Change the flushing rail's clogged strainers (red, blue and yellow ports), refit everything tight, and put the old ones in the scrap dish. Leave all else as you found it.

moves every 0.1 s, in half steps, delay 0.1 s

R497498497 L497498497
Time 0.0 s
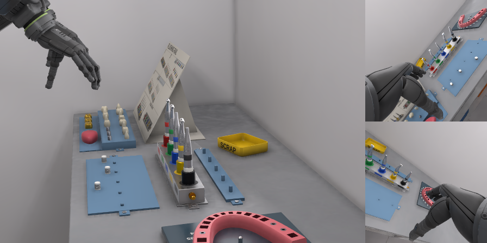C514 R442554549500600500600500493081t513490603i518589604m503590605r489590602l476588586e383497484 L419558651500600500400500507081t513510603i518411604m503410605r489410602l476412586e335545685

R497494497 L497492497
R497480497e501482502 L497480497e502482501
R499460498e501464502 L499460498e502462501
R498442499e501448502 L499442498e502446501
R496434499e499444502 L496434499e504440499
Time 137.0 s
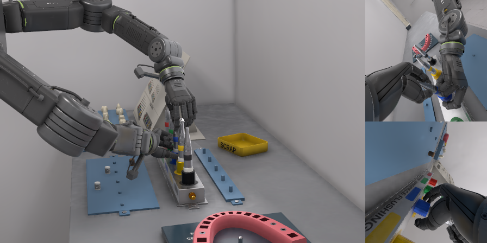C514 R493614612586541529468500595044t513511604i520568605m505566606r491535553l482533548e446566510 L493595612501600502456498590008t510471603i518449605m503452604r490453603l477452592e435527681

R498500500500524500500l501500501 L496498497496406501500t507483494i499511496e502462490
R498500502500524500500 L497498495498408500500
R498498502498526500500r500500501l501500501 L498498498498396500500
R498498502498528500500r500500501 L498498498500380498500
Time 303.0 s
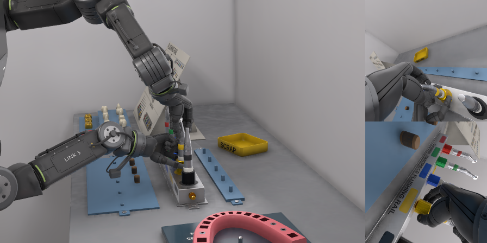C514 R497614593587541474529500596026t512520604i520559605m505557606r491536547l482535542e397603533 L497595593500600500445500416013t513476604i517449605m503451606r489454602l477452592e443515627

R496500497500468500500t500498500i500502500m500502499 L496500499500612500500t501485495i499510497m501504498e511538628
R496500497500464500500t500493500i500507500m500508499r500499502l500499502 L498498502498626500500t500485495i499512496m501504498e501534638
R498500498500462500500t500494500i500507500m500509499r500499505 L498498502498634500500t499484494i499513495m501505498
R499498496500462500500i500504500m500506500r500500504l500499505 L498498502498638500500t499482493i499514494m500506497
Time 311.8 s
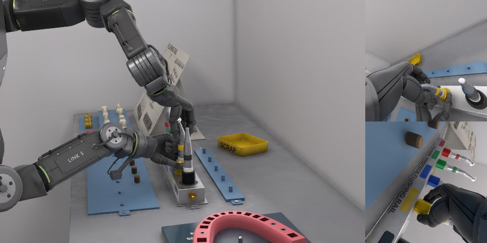C514 R497614593588541477525500597023t513521604i520557606m506555605r492535547l482534543e401602528 L496596593499600500435499424018t513476604i518446605m503446605r490447602l477444592e445518633

R494500499500502500500t500499500i499500500m500499500r500499500l500499500 L498496500500498500500t500497500m500504500r500505500l500506500
R494500499500492500500t500498500i500501500m500501500r500499500l500499500 L498498502500538500500t500496500i500504500m500504500r500505500l500506500e507502538
R496500497498482500500t500498500i500501500m500501500 L495500503500570500500t500501500i500504500m500499500r500506500l500506500e514512578
R496500497498474500500t500498500i500501500m500502500 L496500501500598500500t500499500i500501500m500501500r500501500l500503500e515532619
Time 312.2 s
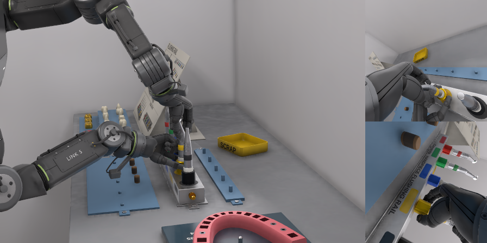C514 R497614593587541474528499596027t513519604i519559606m506557606r492535548l482534543e400603529 L496595592500600500444500417012t513474604i518449605m503450605r490453602l477451592e444516627

R496498497500466500500t500496500i500503499m500503499 L496498501500618500500t500491497i500504498m500502499l500500499e508536636
R496498497500464500500t500493500i500507499m500509499r500500503l501499503 L498498500498630500500t501482494i499508497m500505498
R498498498500462500500t500495500i500507499m500507499r500499503 L498498502498636500500t502479492i499511496m500505498
R498498498500462500500i500504500r499501504l501499505 L498496502498638500500t501481493
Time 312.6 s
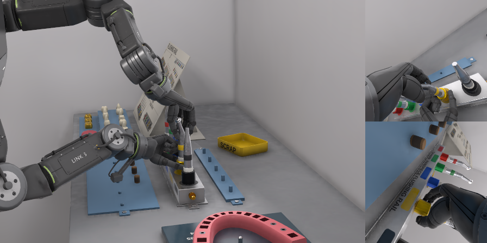C514 R497614593591541489512500599034t513516604i520563605m506561605r492534548l482534544e406599518 L496596592499600501407500463010t514473604i518449605m503451605r490455602l477454591e445520647

R499500496500462500500i501500500m500501500r500500504 L498496502498638500500t500481493i500511496m501505498r500501500e481508594
R501500496500462500500i500499500l500500503 L498498502498632500500e482516576
R501500496500464500500i500499500r500499503 L498498502498624500500t499482493m501506498
R501498496500468500500r500500502l500500501 L498498502498616498500
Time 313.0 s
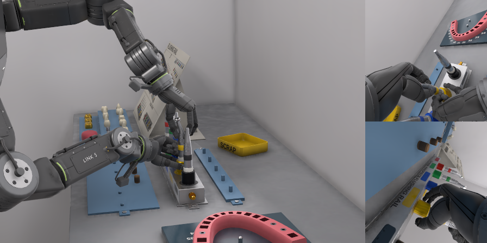C514 R497614593591541508491500600041t513513604i520566605m506566605r492534553l482533548e416591507 L496595592499600501407498538009t515471604i518449605m503451605r490455602l477453591e443520663

R499498496502470502500l500500501 L500496500498610498500
R499498496502470500500r500500501 L500496498496606497500e495594515
R499498496500468500500 L500496500496612499500
R499498496500466500500t500501500 L500498500496622501500
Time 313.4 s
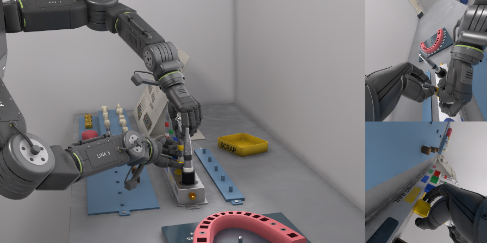C514 R497614593588541524474500596041t513512604i520566605m506566605r492534555l482533550e426580499 L496595593500600502448498585008t515472604i518450605m503452605r490455602l477453591e442527668

R501500494500466502500t500505500i500495500m500495500 L498498500496626501500t497482493
R501500494500468502500 L498496500496620501500
R503500494500472502500i500495500 L496496499496600501500e521512388
R501498496500480500500t500504500i500495500m500496500 L496496499498576502500
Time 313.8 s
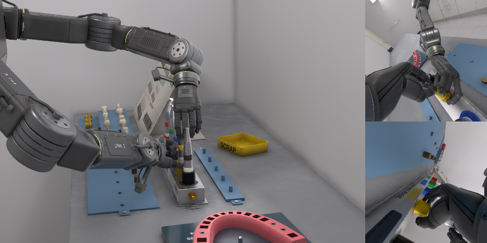C514 R497614593582540540456500590035t513516604i520562605m506563605r492534556l482533550e438566496 L497595593501600501512499599008t515471604i519449605m503452605r490455602l477453591e443541659

R498498498498486500500i500495500m500496500 L496496499500548500500
Rt500504500i500499500m500496500 L496496499500526500500
Rt500504500m500495500
Rt500504500m499500500 Lt495482493
